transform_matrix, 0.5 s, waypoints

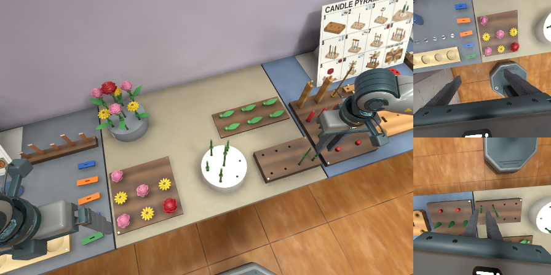R 510 -327 137, 0 0 -100, 21 98 0, 22. L 442 353 245, 0 0 -100, 0 -100 0, 128. Base. Camera 298 90 793, 47 -12 -88, -29 -96 -2
right matrix: -0.978 0.211 -0.002 0.510 0.211 0.978 -0.003 -0.327 0.001 -0.003 -1.000 0.137; gripper: 0.022
left matrix: 1.000 0.001 -0.001 0.442 0.001 -1.000 -0.001 0.353 -0.001 0.001 -1.000 0.245; gripper: 0.128
base: 0.000 0.000 0.000

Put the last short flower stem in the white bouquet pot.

right matrix: -0.979 0.204 0.005 0.514 0.204 0.979 -0.001 -0.330 -0.005 0.000 -1.000 0.084
left matrix: 1.000 0.001 -0.002 0.442 0.001 -1.000 -0.002 0.353 -0.002 0.002 -1.000 0.245
